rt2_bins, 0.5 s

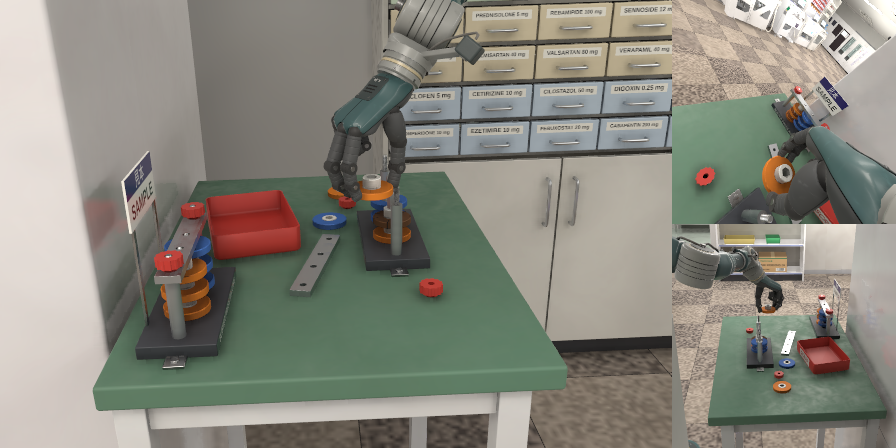R 510 98 133, -2 -1 -100, 79 62 -2, 48, tips 15 13 124, 24 76 126, 6 77 125, -10 43 56, -22 41 51. Camera 452 920 406, 12 -92 -37, -99 -12 -3

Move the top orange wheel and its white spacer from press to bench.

0 138 180 56 128 128 128 166 128 128 128 128 128 128 128 128 128 128 128 128 128 128 128
